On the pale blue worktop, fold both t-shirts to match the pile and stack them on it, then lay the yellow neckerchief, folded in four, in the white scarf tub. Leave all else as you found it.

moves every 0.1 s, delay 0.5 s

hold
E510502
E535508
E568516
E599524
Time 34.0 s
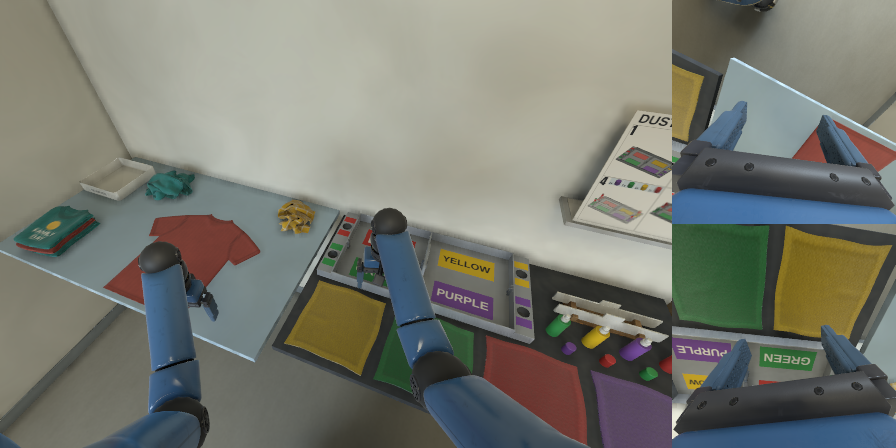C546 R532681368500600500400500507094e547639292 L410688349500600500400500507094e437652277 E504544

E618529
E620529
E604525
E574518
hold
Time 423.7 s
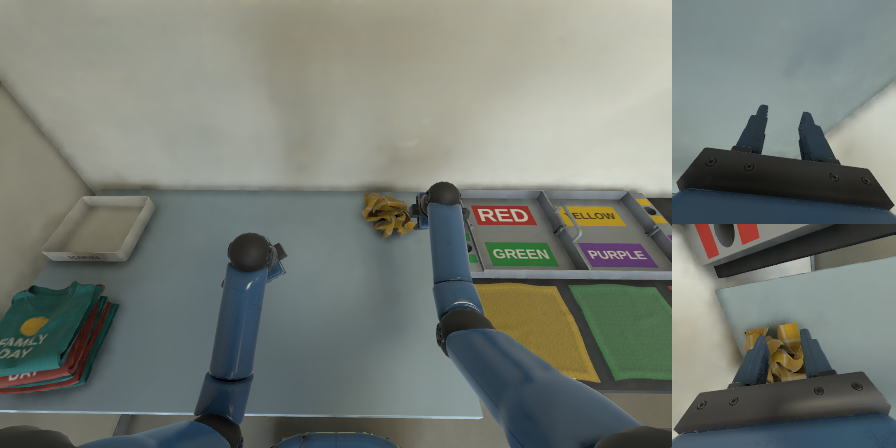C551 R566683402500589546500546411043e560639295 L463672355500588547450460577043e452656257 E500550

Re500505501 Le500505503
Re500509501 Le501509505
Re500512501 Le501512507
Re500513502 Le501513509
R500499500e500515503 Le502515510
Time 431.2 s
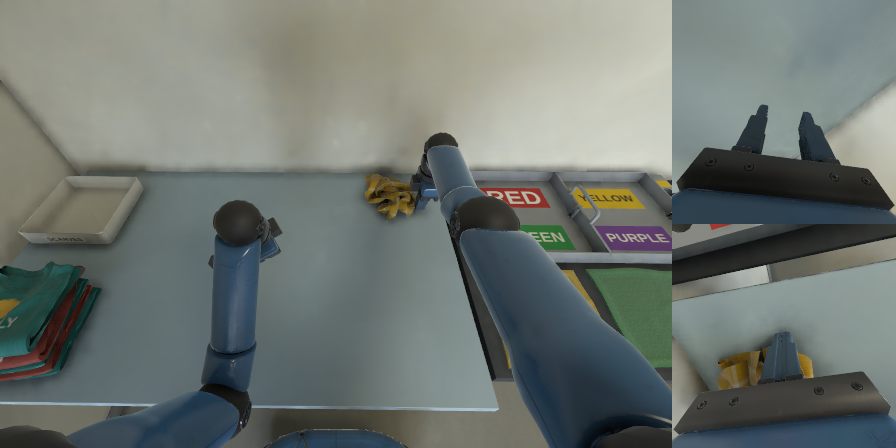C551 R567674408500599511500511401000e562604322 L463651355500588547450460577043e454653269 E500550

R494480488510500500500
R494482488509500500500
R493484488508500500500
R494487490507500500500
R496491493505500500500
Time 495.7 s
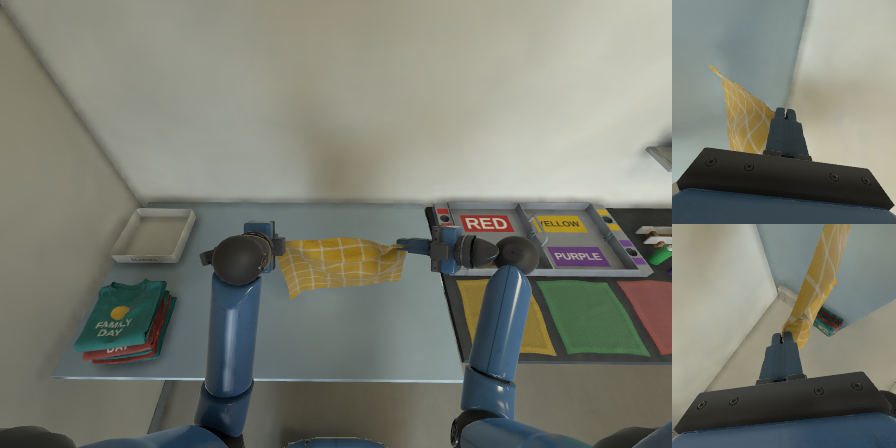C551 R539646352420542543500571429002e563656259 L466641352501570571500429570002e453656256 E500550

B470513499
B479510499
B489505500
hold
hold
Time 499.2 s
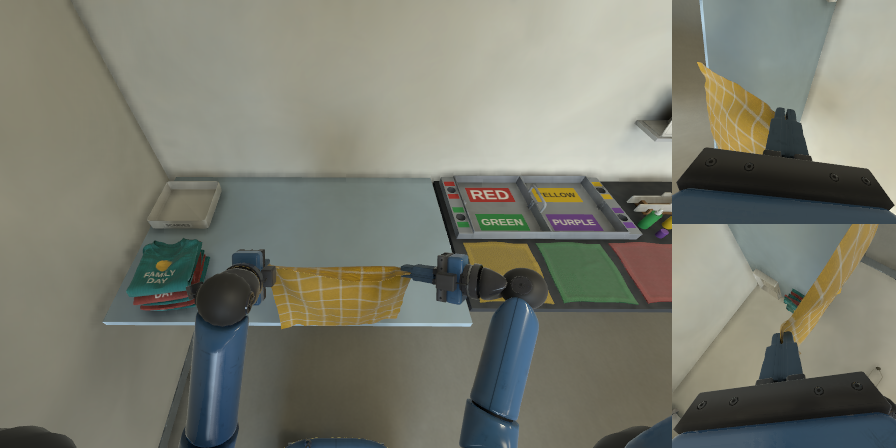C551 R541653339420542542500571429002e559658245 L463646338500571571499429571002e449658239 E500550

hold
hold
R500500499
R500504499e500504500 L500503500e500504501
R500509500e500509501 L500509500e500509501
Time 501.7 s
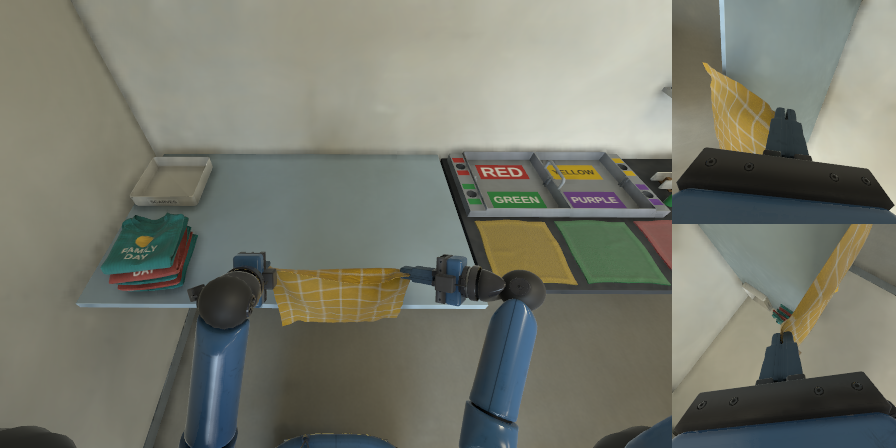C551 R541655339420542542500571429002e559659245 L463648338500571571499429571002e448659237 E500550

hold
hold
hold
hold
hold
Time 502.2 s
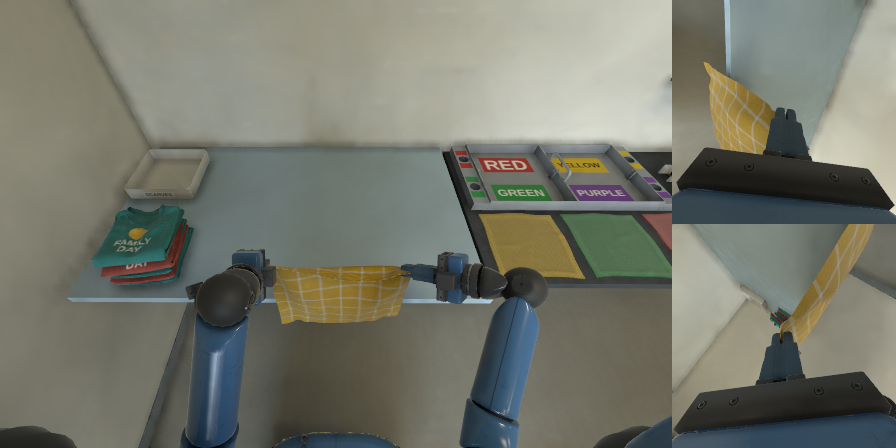C551 R541653339420542542500571429002e559658245 L463645338500571571499429571002e449658239 E500550

hold
hold
hold
R500502505499500500500 L500501506499500500500
R500503510498500500500 L500503512498499500500
R500505516497500500500 L499505518497499500500
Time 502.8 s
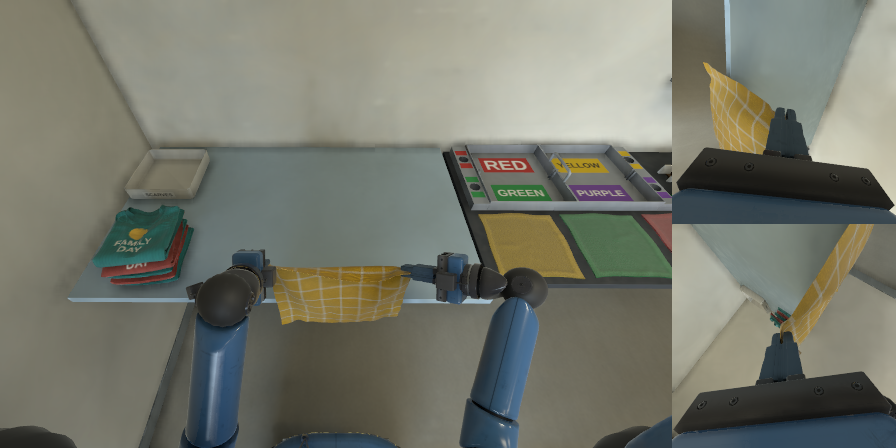C551 R541653339420542542500571429002e559658245 L463646338500571571499429571002e449658239 E500550

R500506520497500499500 L499507523497500500500
R499506521497500499500 L499507524497500500500
R500506521496500500500 L499507524496500500500
R500507520496500500500 L499507523496500500500
R500507520497500500500 L499508523497500500500
R500507521497500500500 L499508523497500500500
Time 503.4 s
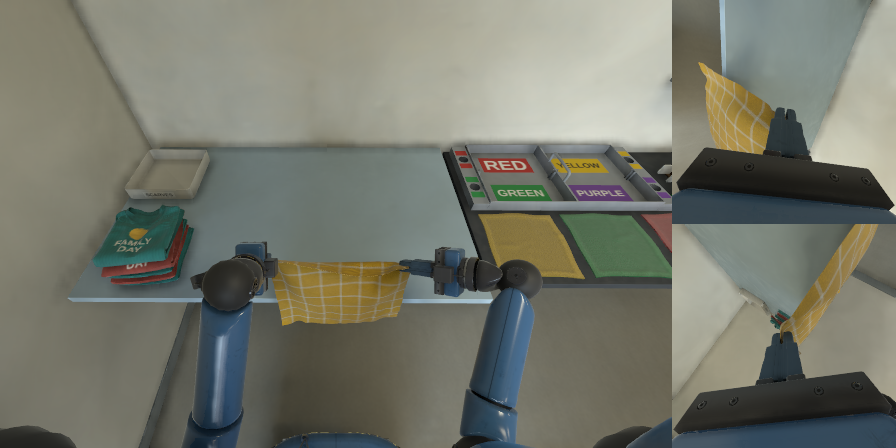C551 R541655345420544540500568427002e561657251 L463648345499573568499432573002e450658247 E500550

R500508521497500499500 L499508523497500500500
R500508521496500499500 L500508523496500500500
R500508520496500500500 L500509523496500500500
R500508520497500500500 L500509523497500500500
R500508521497500500500 L500509523497500500500
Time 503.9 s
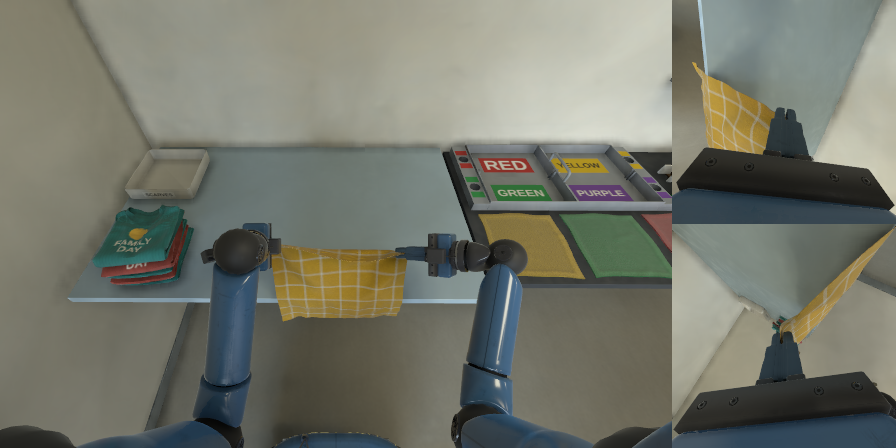C551 R541659356420547537501563422002e563655260 L462652357499578563499437578002e452656257 E500550

R500508521496501500500 L499509522496500500500
R500509520496501499500 L499510522496500500500
R500509520496500499500 L500510522496500500500
R500509521496500500500 L500510522496500500500
R500510521496500500500 L500510522497500500500
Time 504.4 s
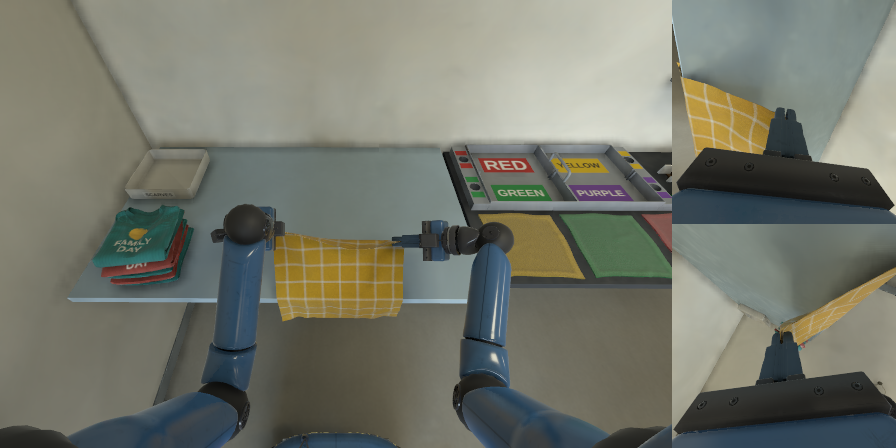C551 R540663367420549533501558418002e566652271 L462657370499582558499442582002e453653269 E500550

R500510520496500500500 L500510522497500500500
R500509520496501500500 L499511522496500500500
R500510520497501499500 L499512521496500500500
R500511520497500499500 L500512521497500500500
R500510520496500500500 L500511520497500500500
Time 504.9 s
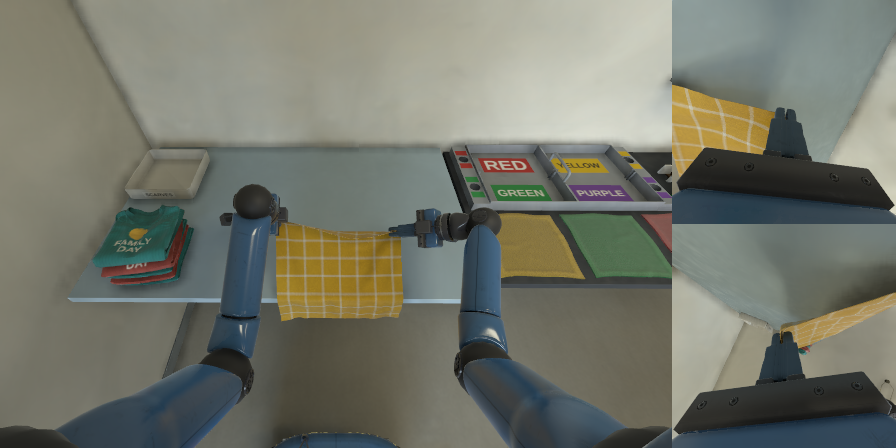C551 R540669380420552529501550414002e568645286 L462663384499586550499450586002e454647283 E500550

R500509518496500500500 L500510519497500500500
R500508515 L499509516497500500500
R501506511498501499500 L499507511498500500500
R501504507 L500504507499500500500
R500502503 L500502503
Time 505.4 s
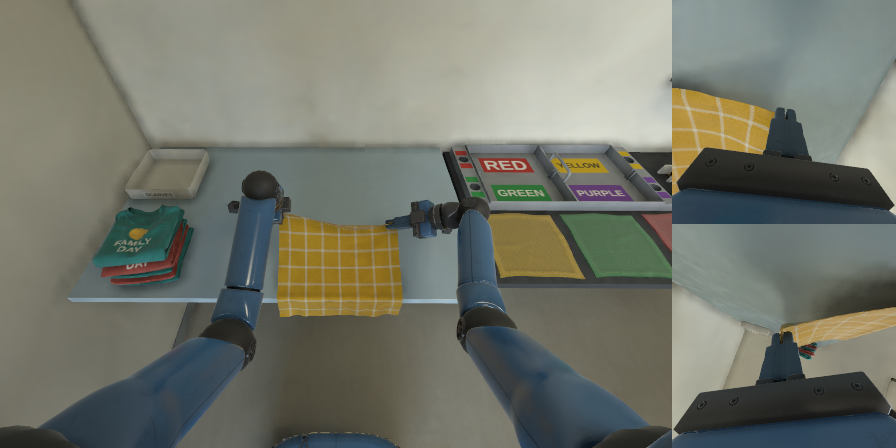C551 R540675391420554525501544410002e570635299 L462670396499590544499456590002e454639294 E500550

R500500501500500500500 L500500501
hold
hold
hold
hold
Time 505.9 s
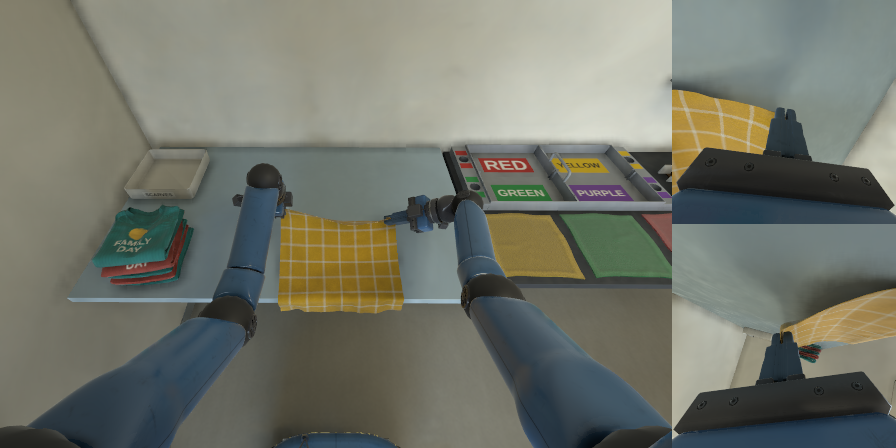C551 R540678397420555524501541409002e571626307 L461674402499591541499459591002e455635300 E500550

hold
hold
hold
hold
hold
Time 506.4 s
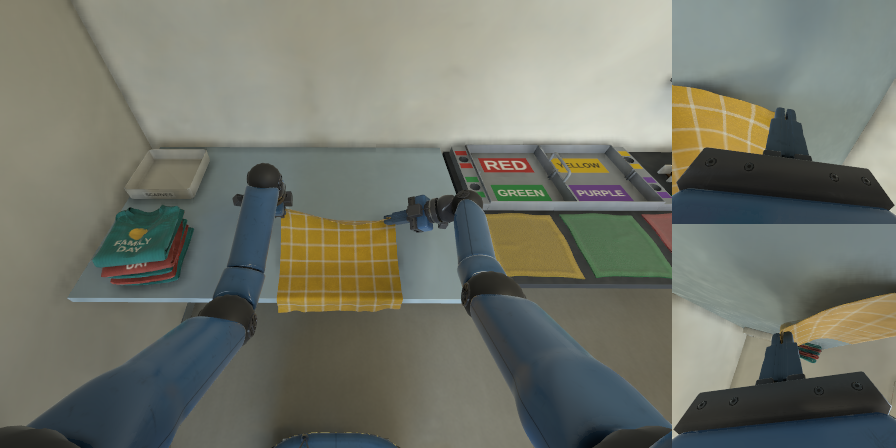C551 R540678397420555524501541409002e571626307 L461674402499591541499459591002e454634300 E500550

hold
hold
hold
hold
hold
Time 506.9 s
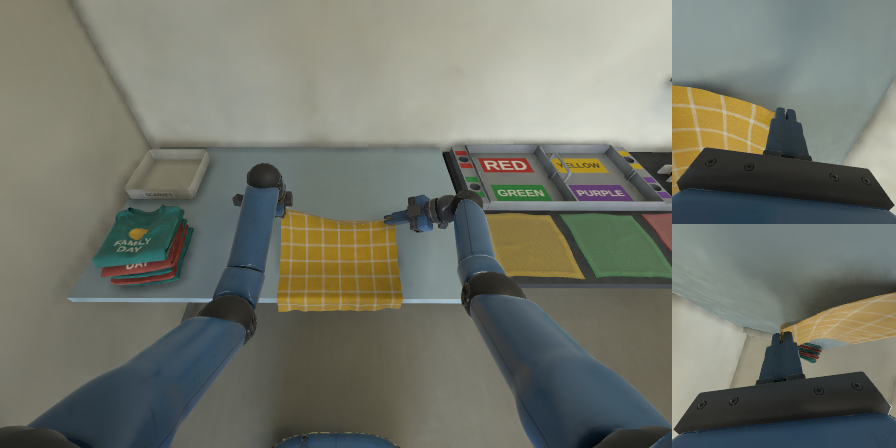C551 R540678397420555524501541409002e571626307 L461674402499591541499459591002e454635300 E500550

hold
hold
hold
R500500502502500500500 L500500502502500500500
R500500505504500500500 L500500505504500500500
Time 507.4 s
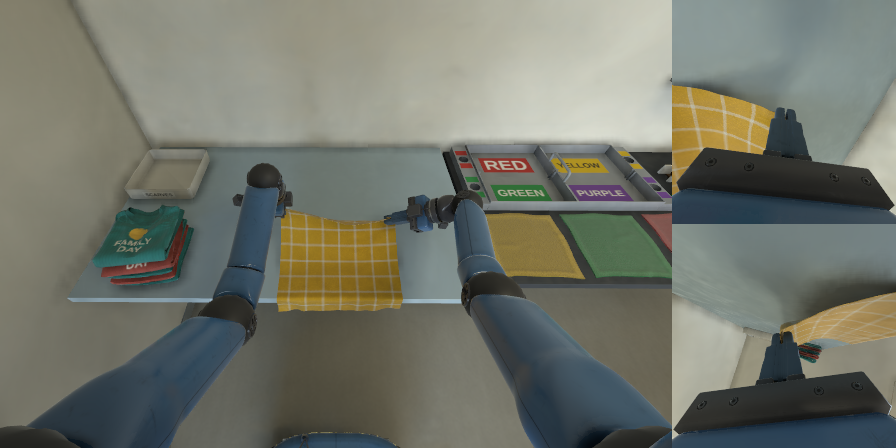C551 R540678397420555524501541409002e571626307 L461674402499591541499459591002e454635300 E500550

R500499506505500500500 L500500506505500500500
R500499506505500500500 L500500506505500500500
R500500505505500500500 L500500505505500500500
R500499504505500500500 L500499504505500500500
R500497499504500500500 L500495499504500500500
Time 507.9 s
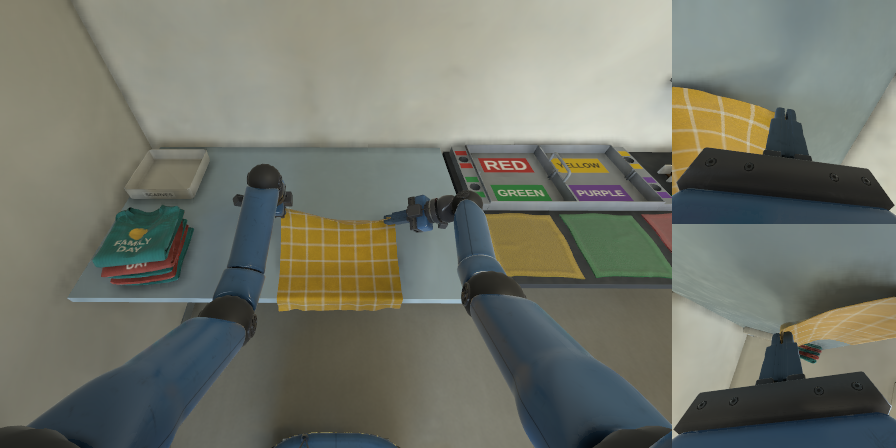C551 R540678398420555525501543410002e571626307 L461674403499590543499457590002e454635300 E500550

R500494493 L500492492
R500490488501500500500 L500488486501500500500
R500487484502500500500 L500485482501500500500
R500488482 L500486480501500500500
R500490481501500501500 L500488479501500500500
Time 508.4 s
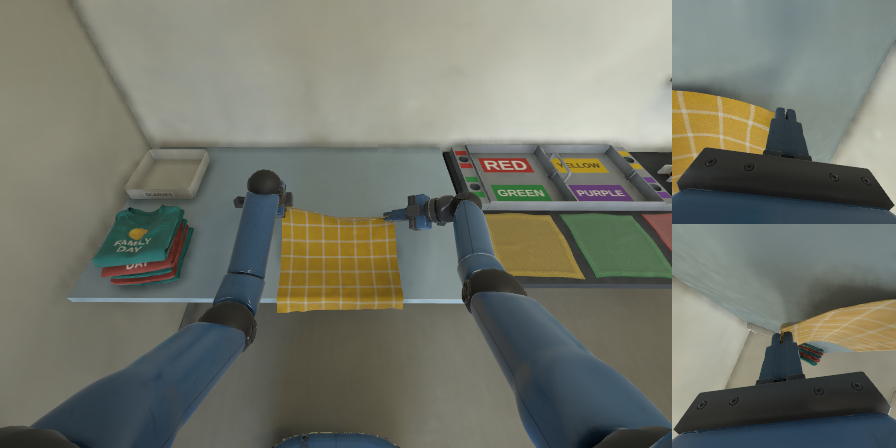C551 R540678400420552530501551414002e571626307 L461673406499586552499448586002e454637297 E500550

R500493481502500500500 L501491478502500500500
R500496481503500500500 L501494478503500500500
R500498482503500500500 L500496477503500500500
R500498482503500500500 L500497476503500500500
R500499482504500499500 L500497476504500500500
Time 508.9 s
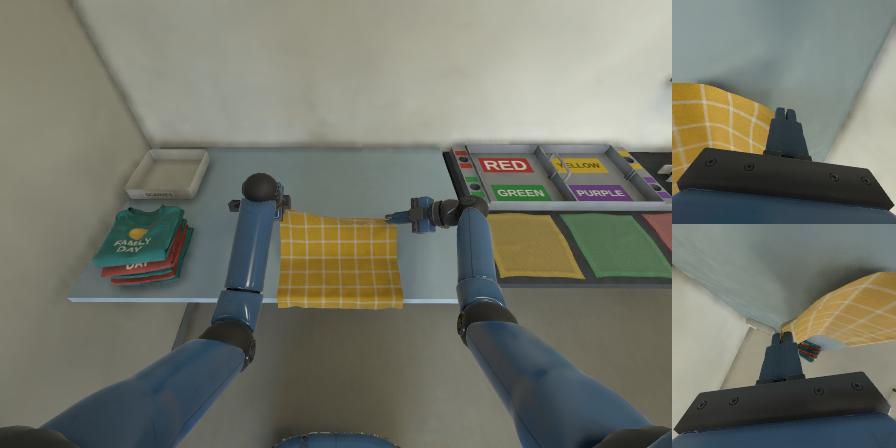C551 R540672392420551532501554416002e569638296 L461666396499584554499446584002e454643290 E500550

R500499482504501499500 L500498477504500500500
R500499483504501500500 L500498477503500500500
R500500483504500500500 L500498477504500500500
R500500483504500499500 L500499477504500500500
R499500482504501499500 L501501477504500500500
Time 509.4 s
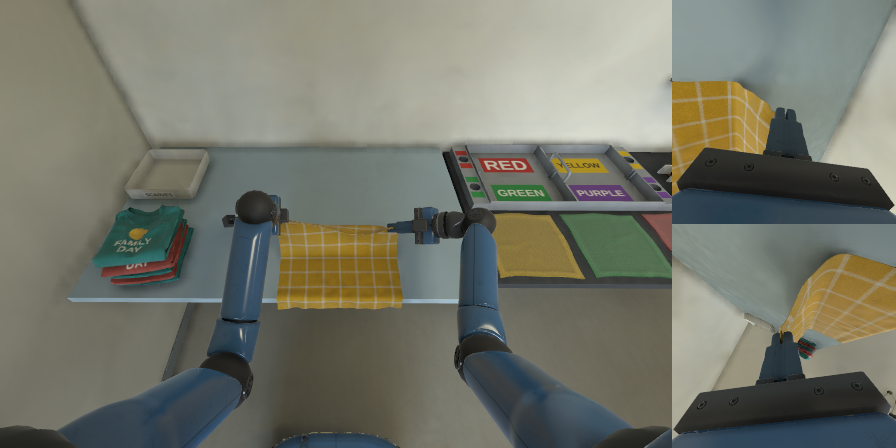C551 R541671382421550535501559419002e568646283 L462664383499581559499441581002e453650276 E500550

R499503483504501499500 L501503477504500500500
R500506483505500499500 L500507478505500500500
R501508484505500500500 L500510480505500500500
R500510485504501500500 L500513481504500500500
R500511486504501499500 L500514482504500500500
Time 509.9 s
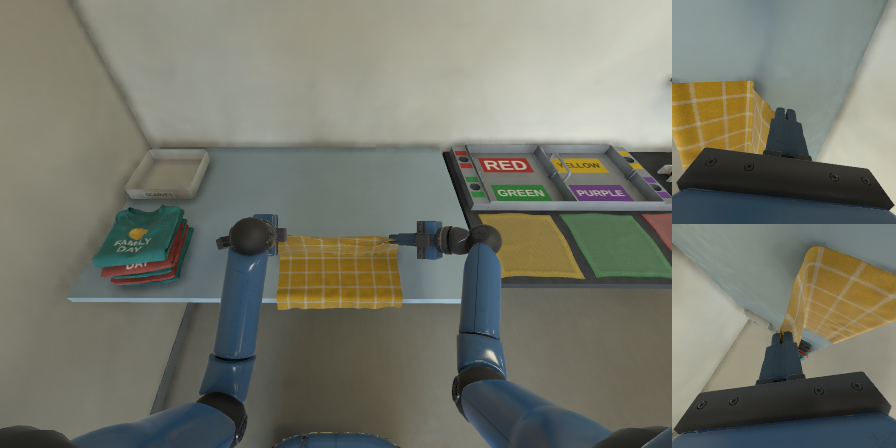C551 R540671372422548541501565424002e565652272 L462663370499576565499435576002e452655262 E500550

R500512486504500499500 L500515482504500500500
R500513486504500500500 L500516483504500500500
R500513486504501499500 L500516483505500500500
R500513487504501499500 L500516483505500500500
R500514487504501499500 L500517484504500500500
